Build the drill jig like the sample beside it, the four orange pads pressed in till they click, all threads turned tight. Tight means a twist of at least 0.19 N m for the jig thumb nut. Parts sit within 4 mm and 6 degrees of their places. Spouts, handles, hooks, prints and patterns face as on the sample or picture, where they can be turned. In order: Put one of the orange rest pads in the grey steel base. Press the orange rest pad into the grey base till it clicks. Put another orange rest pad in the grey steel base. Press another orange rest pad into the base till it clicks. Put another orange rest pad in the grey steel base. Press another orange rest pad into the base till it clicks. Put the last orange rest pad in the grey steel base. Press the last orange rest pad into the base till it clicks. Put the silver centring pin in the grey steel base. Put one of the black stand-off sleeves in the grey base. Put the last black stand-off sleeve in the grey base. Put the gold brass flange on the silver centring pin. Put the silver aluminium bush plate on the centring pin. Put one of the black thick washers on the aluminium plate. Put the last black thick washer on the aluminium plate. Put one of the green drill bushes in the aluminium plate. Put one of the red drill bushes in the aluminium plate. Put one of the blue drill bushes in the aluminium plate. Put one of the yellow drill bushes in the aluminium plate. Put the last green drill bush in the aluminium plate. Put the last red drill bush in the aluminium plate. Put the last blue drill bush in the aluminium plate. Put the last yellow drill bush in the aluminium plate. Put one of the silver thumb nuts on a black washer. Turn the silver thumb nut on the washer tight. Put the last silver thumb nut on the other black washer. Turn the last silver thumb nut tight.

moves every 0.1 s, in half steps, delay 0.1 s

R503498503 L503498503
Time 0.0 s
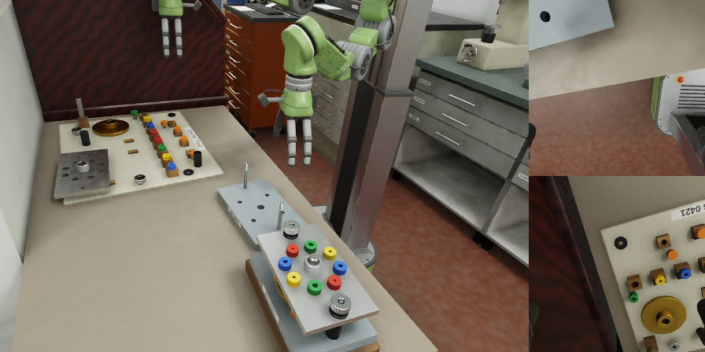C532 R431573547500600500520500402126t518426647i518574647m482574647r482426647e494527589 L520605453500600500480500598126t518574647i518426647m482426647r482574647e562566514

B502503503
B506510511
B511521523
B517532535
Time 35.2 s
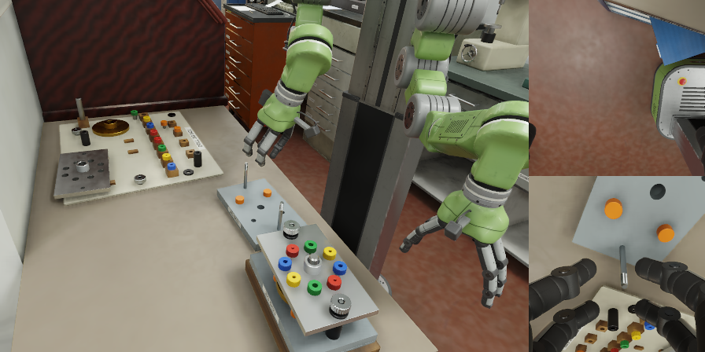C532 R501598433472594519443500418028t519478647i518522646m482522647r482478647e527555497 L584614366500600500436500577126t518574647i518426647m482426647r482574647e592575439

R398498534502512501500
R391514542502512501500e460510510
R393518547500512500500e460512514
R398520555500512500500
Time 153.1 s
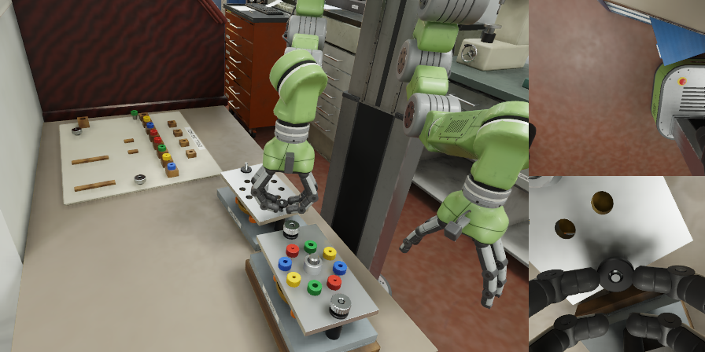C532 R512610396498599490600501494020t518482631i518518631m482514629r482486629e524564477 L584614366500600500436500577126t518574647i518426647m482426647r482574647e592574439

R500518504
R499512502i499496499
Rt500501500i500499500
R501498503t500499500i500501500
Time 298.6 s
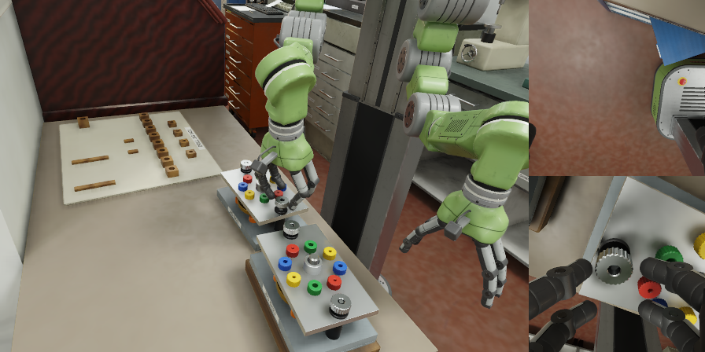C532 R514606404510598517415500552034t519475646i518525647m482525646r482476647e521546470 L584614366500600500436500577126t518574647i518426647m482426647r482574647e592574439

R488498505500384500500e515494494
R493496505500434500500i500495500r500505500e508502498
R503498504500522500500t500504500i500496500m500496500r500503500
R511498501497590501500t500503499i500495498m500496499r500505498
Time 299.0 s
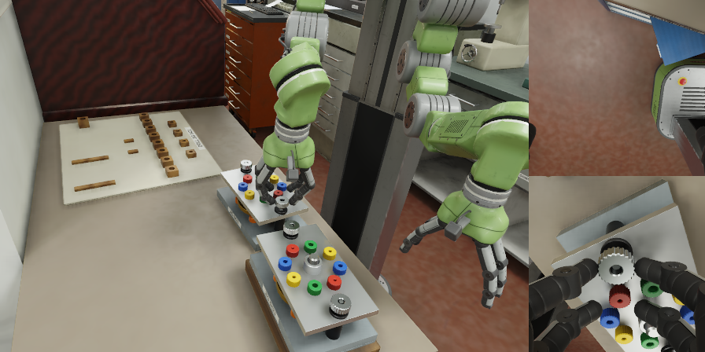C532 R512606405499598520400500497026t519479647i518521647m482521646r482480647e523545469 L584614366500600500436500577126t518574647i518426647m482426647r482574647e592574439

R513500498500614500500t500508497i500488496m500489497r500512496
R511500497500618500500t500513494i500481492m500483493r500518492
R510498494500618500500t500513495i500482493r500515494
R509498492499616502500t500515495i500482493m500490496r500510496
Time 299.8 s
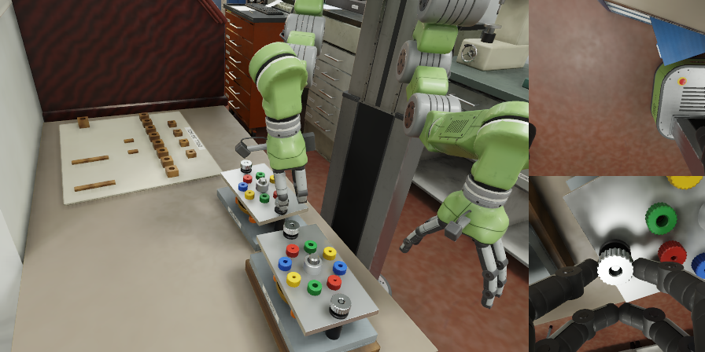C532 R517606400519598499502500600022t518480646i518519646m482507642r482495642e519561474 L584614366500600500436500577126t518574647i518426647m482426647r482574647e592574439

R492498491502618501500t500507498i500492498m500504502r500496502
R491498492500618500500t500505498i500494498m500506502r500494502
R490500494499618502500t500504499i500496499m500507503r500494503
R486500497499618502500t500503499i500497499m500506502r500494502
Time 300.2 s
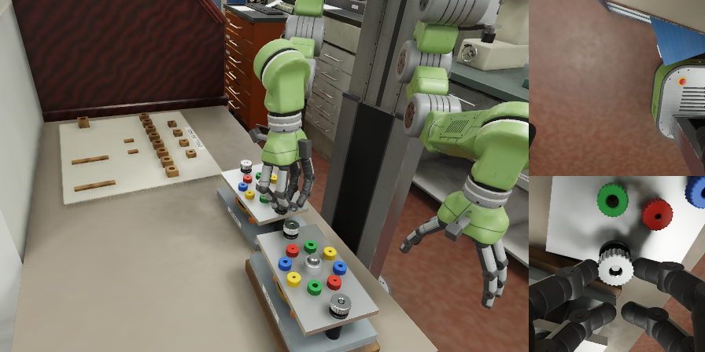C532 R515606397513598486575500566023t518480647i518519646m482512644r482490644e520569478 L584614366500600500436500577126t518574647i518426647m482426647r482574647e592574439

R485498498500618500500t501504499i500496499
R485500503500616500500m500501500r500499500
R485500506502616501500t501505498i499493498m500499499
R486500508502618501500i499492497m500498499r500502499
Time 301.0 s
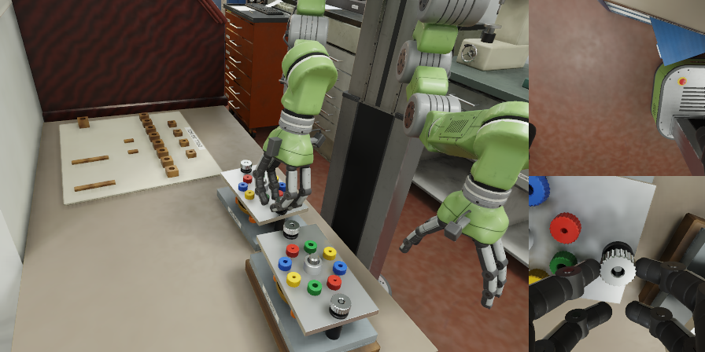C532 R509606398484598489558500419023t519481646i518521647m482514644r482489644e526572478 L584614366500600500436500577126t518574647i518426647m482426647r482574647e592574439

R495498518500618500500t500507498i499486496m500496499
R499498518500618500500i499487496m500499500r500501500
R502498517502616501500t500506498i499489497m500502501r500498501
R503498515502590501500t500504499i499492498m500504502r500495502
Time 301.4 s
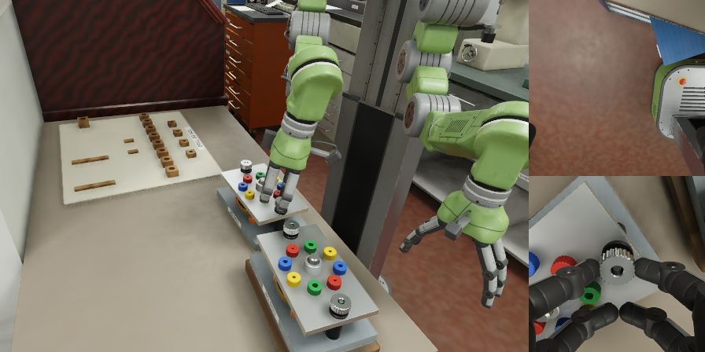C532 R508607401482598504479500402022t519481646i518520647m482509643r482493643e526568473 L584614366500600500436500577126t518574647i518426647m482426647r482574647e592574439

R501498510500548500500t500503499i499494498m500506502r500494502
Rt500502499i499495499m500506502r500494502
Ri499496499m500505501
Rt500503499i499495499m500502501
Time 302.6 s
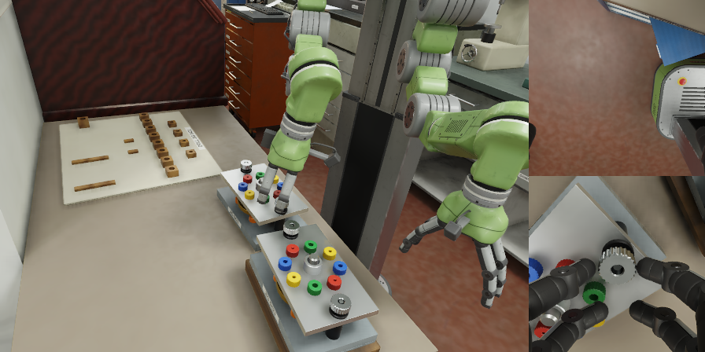C532 R508607401481598503489501401031t519477647i518523647m482518645r482484645e526567472 L584614366500600500436500577126t518574647i518426647m482426647r482574647e592574439

R504498489498374499500m500505501r500493501
R506498490500376500500r500495501
R509498492499376502500
R513498493500376500500r500498501
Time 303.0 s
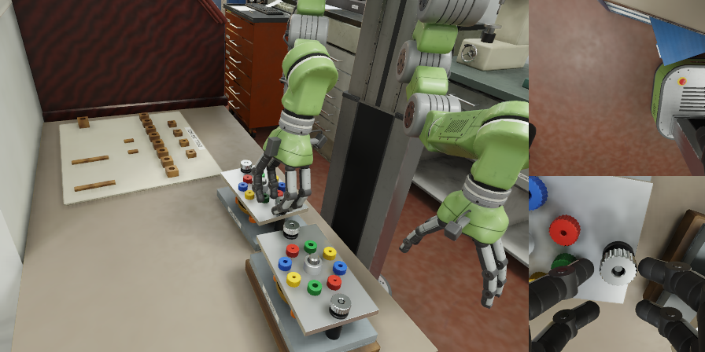C532 R509607398485598489562500422032t519476647i518524647m482522646r482478646e526572477 L584614366500600500436500577126t518574647i518426647m482426647r482574647e592574439

R515498497500376500500
R515498502500376500500
R516500504500376500500
R514498508500376500500
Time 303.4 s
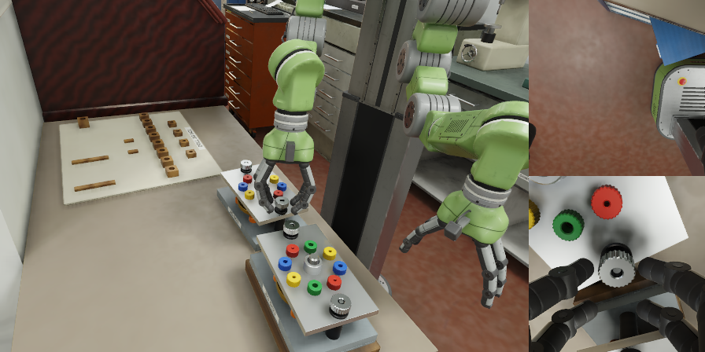C532 R513607396501598481600500509032t519476647i518524647m482523646r482476647e523573479 L584614366500600500436500577126t518574647i518426647m482426647r482574647e592574439

R513498510501376498500
R514498512501376498500
R510498515498374499500
R506496517498374499500
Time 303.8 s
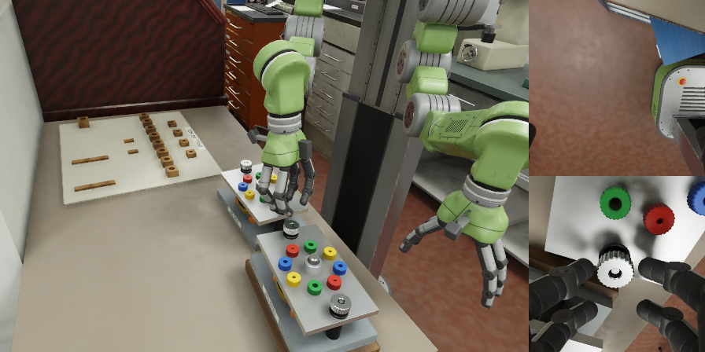C532 R516607398516598490556499583032t519476647i518524647m482523646r482476647e520568477 L584614366500600500436500577126t518574647i518426647m482426647r482574647e592574439

R503498520500376500500
R501498519500376500500
R497498517498374499500
R495498518498374499500
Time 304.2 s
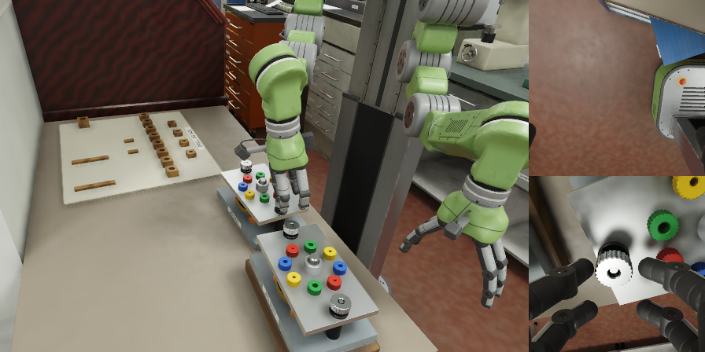C532 R516607401518598506471500596032t519476647i518524647m482523646r482476647e519559473 L584614366500600500436500577126t518574647i518426647m482426647r482574647e592574439

R491496516500374500500
R488498514500374500500
R486496508500374500500t500506500i500494500m500496501r500506500
R485498506500376500500
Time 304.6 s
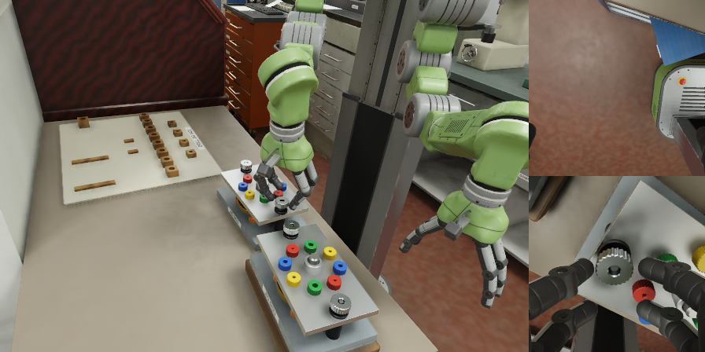C532 R514607404507598518407500538032t519476647i518524647m482523646r482476647e521549470 L584614366500600500436500577126t518574647i518426647m482426647r482574647e592574439

R491498504m500496500r500505500
R502498505497518501500t500504498i500495498m500495498r500505498
R510500503497588501500t499508496i500488495m500489495r500510495
R513500501500614500500t500509497i500487495m500489496r500511496
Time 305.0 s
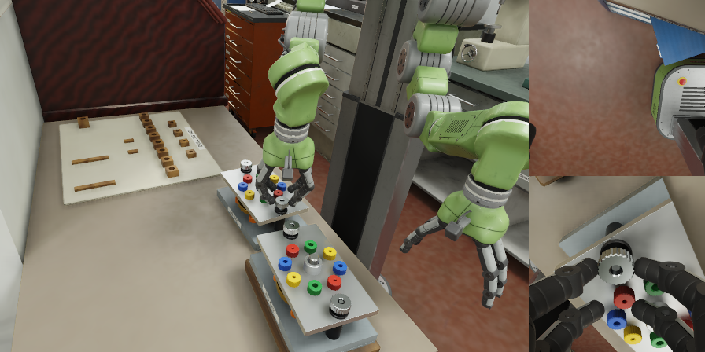C532 R513607404502598519401500513024t519480647i518520647m482518646r482483646e523545469 L584614366500600500436500577126t518574647i518426647m482426647r482574647e592574439

R511498497501618498500t500509497i500489496m500492497r500508497
R510498494500618500500t500512496i500485495m500493498r500507498
R509498492500618500500t500511496i500487495m500496499r500504499
R506498490500618500500t500509497i500489496m500499500r500501500
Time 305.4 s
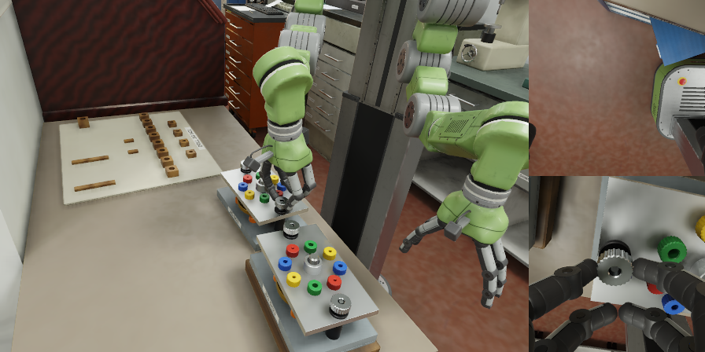C532 R516607403515598511443500582022t518480647i518518646m482508642r482493642e520553471 L584614366500600500436500577126t518574647i518426647m482426647r482574647e592574439

R503498490500618500500t500507497i500491497m500503501r500497501
R499498490499618502500t500506498i500494498m500505502r500495502
R497498489499618502500t500505498i500495498m500506502r500494502
R494498490500618500500
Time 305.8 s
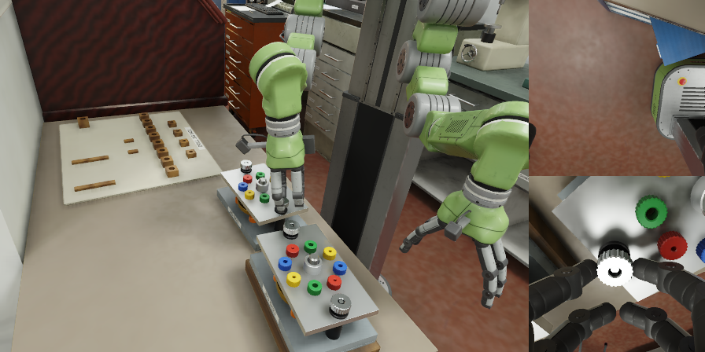C532 R517607399518598496523500597023t518480646i518519646m482510643r482490643e519563475 L584614366500600500436500577126t518574647i518426647m482426647r482574647e592574439

R491498492500618500500t501506498i499493498m500501500r500499500
R488498493500618500500t501508497i499490496m500497498r500503498
R486498497500616500500t500510496i499487495m500494497r500506497
R485498498499616502500t500511496i499486495m500494497r500507497
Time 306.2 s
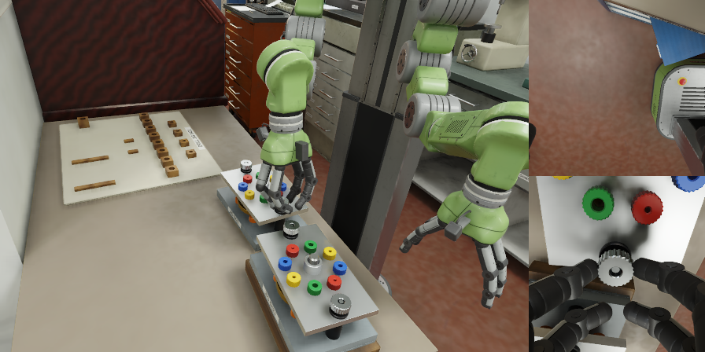C532 R515607396510598484587500549023t519480646i518519646m482512643r482489643e521570478 L584614366500600500436500577126t518574647i518426647m482426647r482574647e592574439

R485498503499618502500t500512496i499483494m500493498r500507498
R485498506500618500500i499482494
R486498508500618500500i499483494
R487498511502618501500t500509497i499485495m500499500r500501500
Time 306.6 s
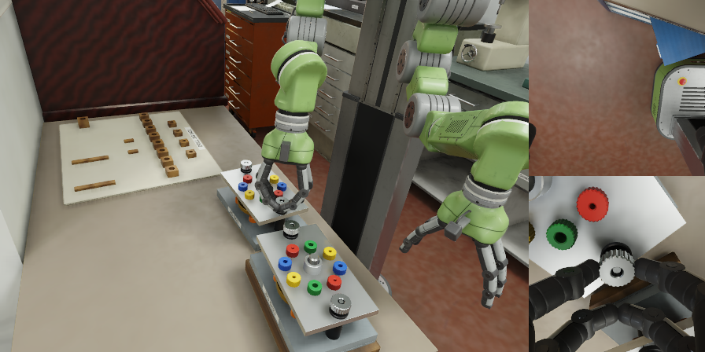C532 R511607396494598482595499468022t518481646i518520646m482507642r482494642e524573480 L584614366500600500436500577126t518574647i518426647m482426647r482574647e592574439

R488498514502616501500t500507498i499488496m500502501r500498501
R491498516500616500500t500505499i499490498m500504502r500496502
R495498518500616500500t501504499i499492498m500506502r500494502
R496498519500618500500t501503499i499494498m500506502r500494502
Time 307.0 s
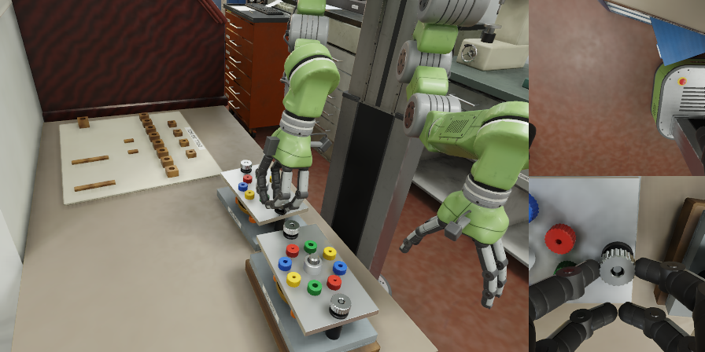C532 R509607398483598492540500408023t518481646i518520647m482509643r482491643e526571477 L584614366500600500436500577126t518574647i518426647m482426647r482574647e592574439

R498498520500618500500t500502500i498495499m500506502r500494502
R501498519500616500500i498496499m500505502
R503498515500590500500t500502499i498494498m500502500
R501498510502548501500i498494499m500501500
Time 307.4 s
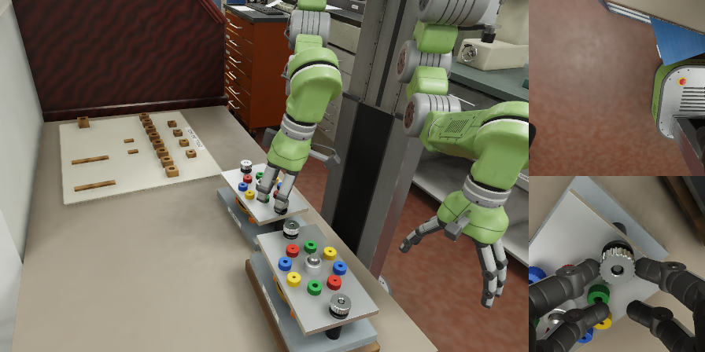C532 R509607402483598507460500408024t518481647i518521647m482516646r482485645e526567472 L584614366500600500436500577126t518574647i518426647m482426647r482574647e592574439

Ri498495499m500501500r500499500
R500498504t500504499i498493498m500499500r500501499
Rt500507498i498489496m500494498r500506498
R502498505498520499500t500504499i499494498m500497499r500503499
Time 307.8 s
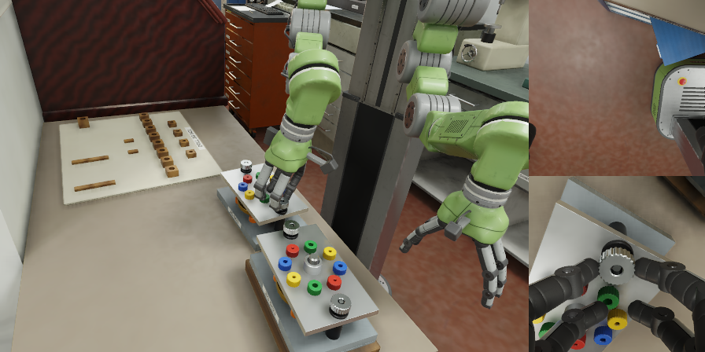C532 R509607402484598510449501414024t519480647i518520647m482516645r482485645e526565471 L584614366500600500436500577126t518574647i518426647m482426647r482574647e592574439

R504498509498558499500t500499500i500500501m500501500r500499501
R502498508500538500500i500502500m500505501r500495501
R497498501500464500500t500498500i500502500m500505501r500495501
R495498493500402500500t500498500i500503500m500505501r500495501
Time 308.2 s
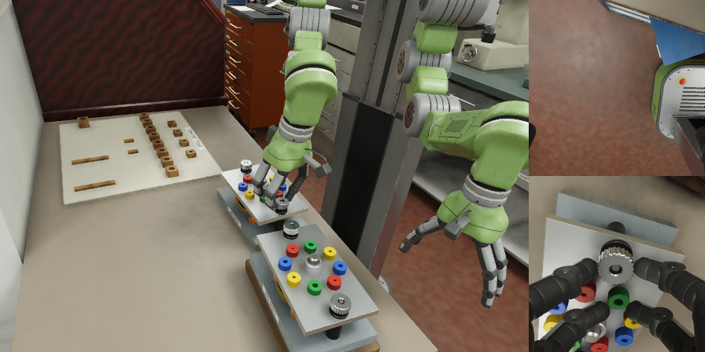C532 R509607403486598513433500426026t519479647i518521647m482515645r482485645e525564470 L584614366500600500436500577126t518574647i518426647m482426647r482574647e592574439

R496498491499378502500t500497500i500503500m500504500r500496500
R499498490499374502500m500504501r500494501
R501498489500376500500m500504501
R504498489500376500500m500504501r500496501
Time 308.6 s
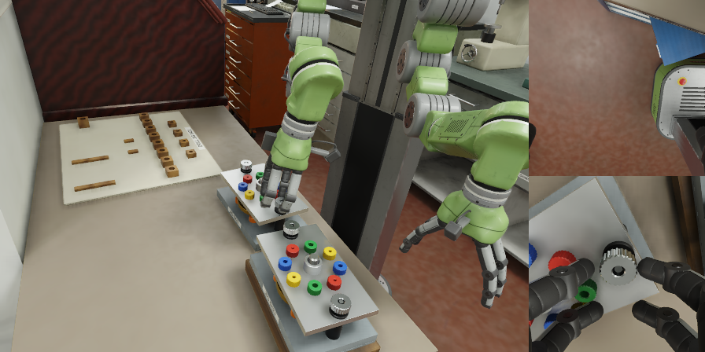C532 R508607400481598500501500400031t519476647i518524647m482520645r482481646e527569474 L584614366500600500436500577126t518574647i518426647m482426647r482574647e592574439

R507498488500376500500r500497501
R509498492500376500500
R513498493500376500500
R515500497500376500500r500499500
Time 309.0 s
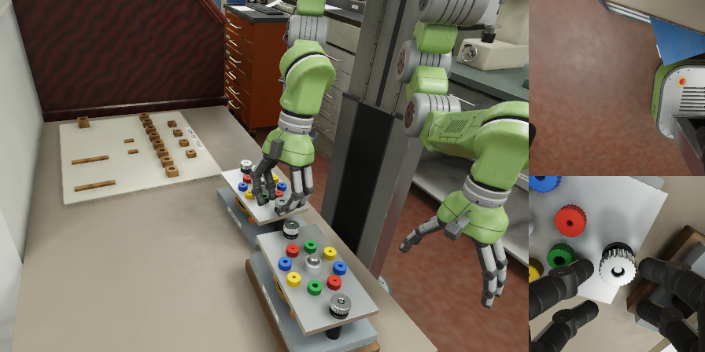C532 R510607397489598484584500446032t519476647i518524647m482523646r482476647e525572478 L584614366500600500436500577126t518574647i518426647m482426647r482574647e592574439

R515498502500376500500
R516498504500374500500
R514500508500374500500
R513498510501376498500
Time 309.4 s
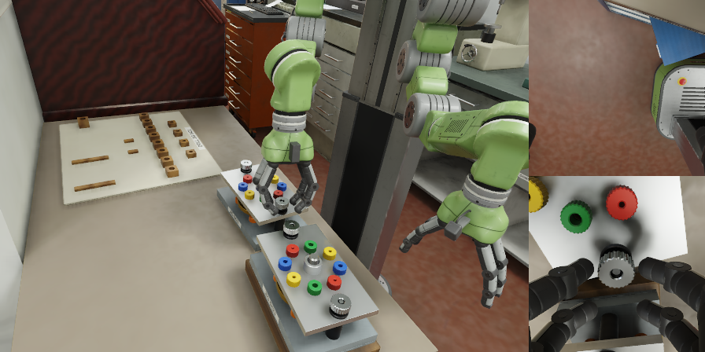C532 R514607396505598482595500531032t519476647i518524647m482523646r482476647e523572479 L584614366500600500436500577126t518574647i518426647m482426647r482574647e592574439

R512496511500376500500
R510498515498376499500
R506498517498376499500
R504498518500374500500
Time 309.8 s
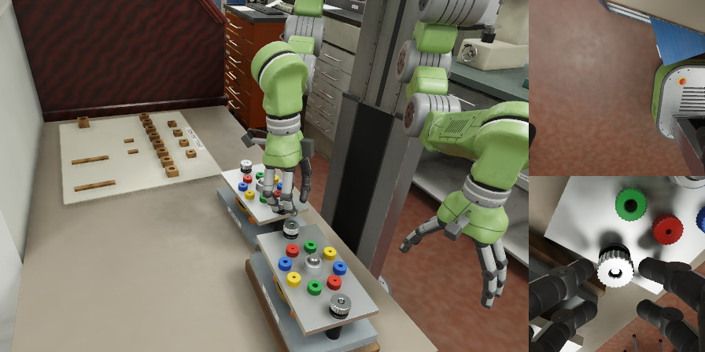C532 R516607399518598493536500593032t519476647i518524647m482523646r482476647e520567477 L584614366500600500436500577126t518574647i518426647m482426647r482574647e592574439

R501498519500374500500
R498498520500374500500
R493496517500376500500
R489496515500376500500
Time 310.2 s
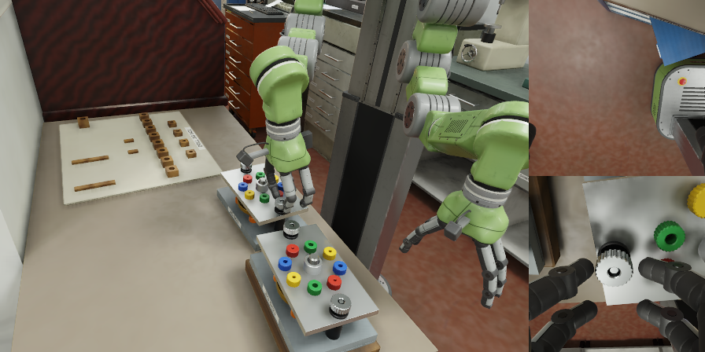C532 R516607402517598510450500587032t519476647i518524647m482523646r482476647e520557472 L584614366500600500436500577126t518574647i518426647m482426647r482574647e592574439

R488498514500376500500
R487498511498374499500t500506500i500495500m500496501r500506500
R485498506498374499500
R491498504i500495500m500496500
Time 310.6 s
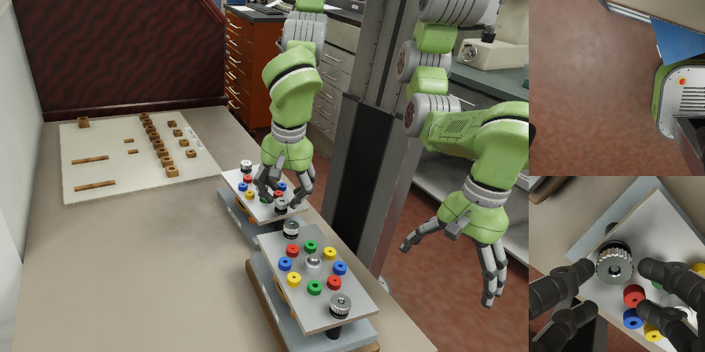C532 R513607404503598519401500516028t519478647i518522647m482522647r482478647e522547469 L584614366500600500436500577126t518574647i518426647m482426647r482574647e592574439

R503498504500518500500t499502499i500497499m500497499r500503499
R510498503500590500500t499506497i500492497m500493497r500507497
R513500501500616500500t500508497i500489496m500490496r500509496
R513500498500618500500t500508497
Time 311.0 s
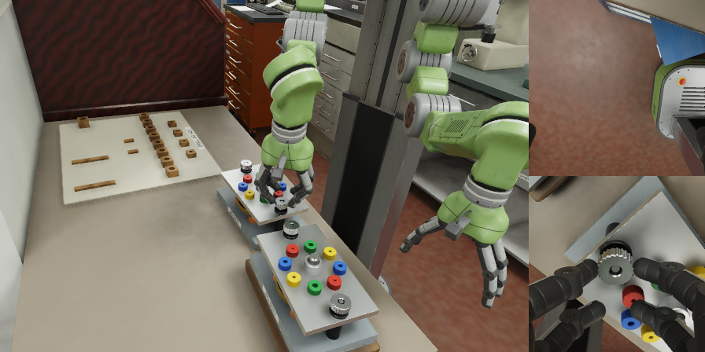C532 R514607404507598518406500534024t518480647i518519646m482517645r482484645e522547469 L584614366500600500436500577126t518574647i518426647m482426647r482574647e592574439

R512498495500618500500t500511496i500487495m500491496r500508496
R508498493500618500500t500510496m500495498r500505498
R506498490500618500500i500488496m500498499r500503499
R503498490500618500500t500509497i500489496r500500501
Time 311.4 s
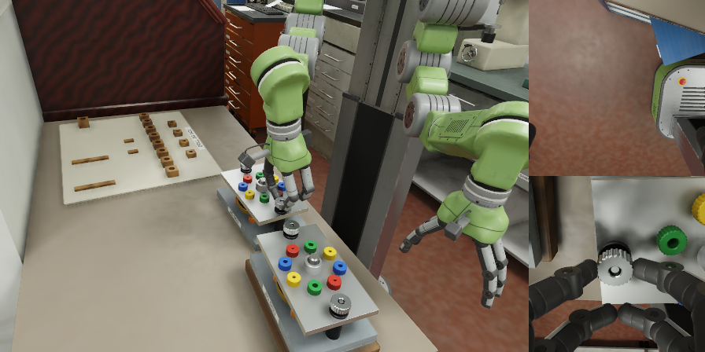C532 R516607402518598507462500592022t518480646i518518646m482507642r482493642e520556472 L584614366500600500436500577126t518574647i518426647m482426647r482574647e592574439

R500498488500618500500m500501501
R497498489500616500500t500508497i499490496m500501501
R494498490500616500500i499490497m500502501r500499500
R491498492499618502500t501507498i499491497
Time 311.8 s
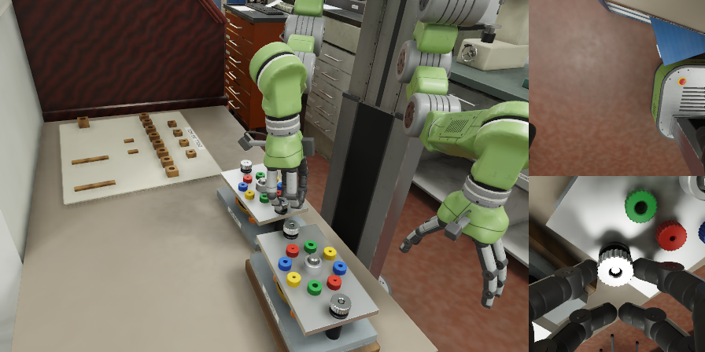C532 R516607398518598492542500591023t518480646i518519646m482509642r482492643e520565476 L584614366500600500436500577126t518574647i518426647m482426647r482574647e592574439

R490498494500618500500m500502501r500498501
R486498497500618500500i499492497r500498501
R484498500500618500500i499492497
R485498503502618501500i499492497m500501500
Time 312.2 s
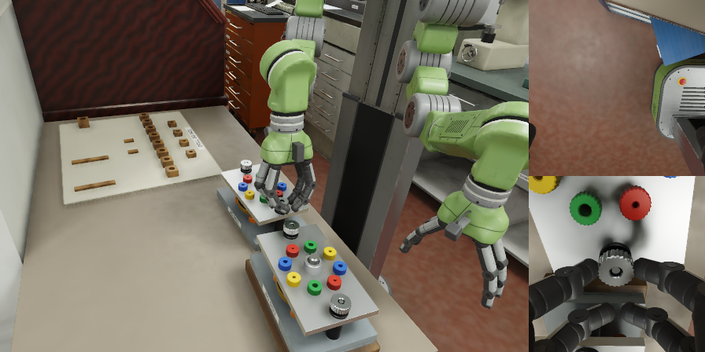C532 R514607396506598482595500530023t519481646i518520646m482510643r482490643e522572479 L584614366500600500436500577126t518574647i518426647m482426647r482574647e592574439

R485498506502618501500t500505498i499492497m500502500r500498500
R486498508500618500500t500504498i499492497
R487498511500618500500i499492498m500502501r500498501
R489498515500618500500t500505498i499489497m500499500r500501500
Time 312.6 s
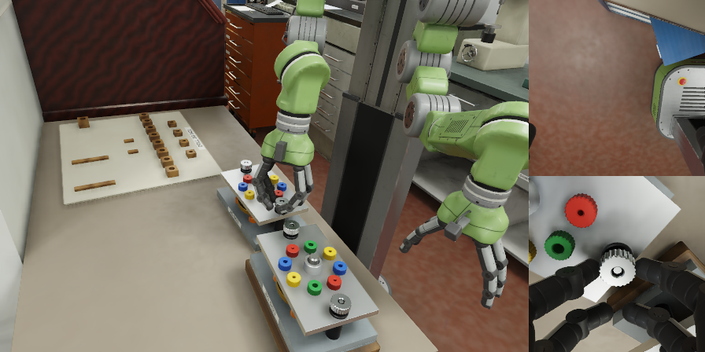C532 R510607396491598483586499449023t518481646i518520646m482512643r482489643e524573479 L584614366500600500436500577126t518574647i518426647m482426647r482574647e592574439

R491498516502616501500t500508497i499485495m500495498r500505498
R495498518502616501500t500509497i499483494m500493497r500507497
R496498519500616500500t500511496i499481493m500492497r500508497
R499498518499618502500t500510497i499482494m500496499r500504499
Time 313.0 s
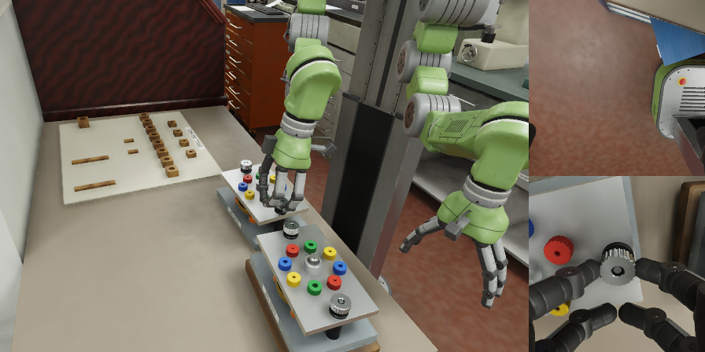C532 R508607399482598496520500402022t518482646i518520646m482508642r482493642e526570476 L584614366500600500436500577126t518574647i518426647m482426647r482574647e592574439

R503498520500618500500t500509497i498485495m500499500r500501500
R503496515500592500500t500508498i498487496m500501501r500499501
R501498510500546500500t500506498i498489496m500503501r500497501
R500498504500512500500t500505499i498491498m500504502r500496502
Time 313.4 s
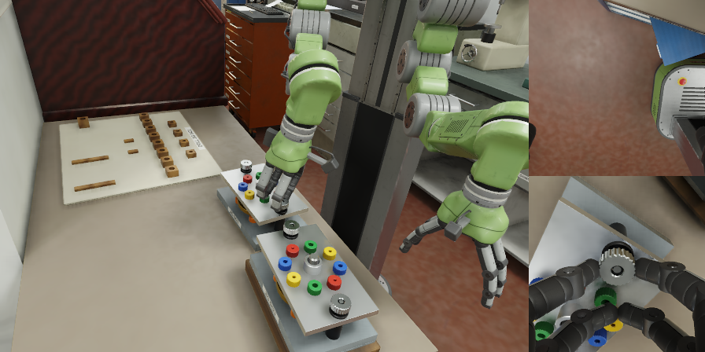C532 R509607402483598509451500413022t519481646i518520646m482508642r482493642e526566471 L584614366500600500436500577126t518574647i518426647m482426647r482574647e592574439

R500498504t500504499i498493498m500505502r500495502
Ri498495499m500505502r500495502
R501498507500520500500t500502499i499497499m500501500r500499500
R504498509500558500500t500500499i500499500m500497499r500503499
